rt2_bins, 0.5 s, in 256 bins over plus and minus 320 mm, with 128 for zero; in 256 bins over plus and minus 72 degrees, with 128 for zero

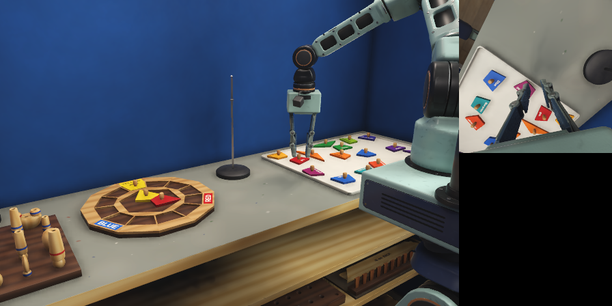R 501 -53 94, 2 -1 -100, 61 79 1, 29. Base. Camera -357 744 448, 81 -51 -30, -53 -85 -2

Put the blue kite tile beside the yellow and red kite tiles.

0 131 72 128 128 127 96 202 128 128 128
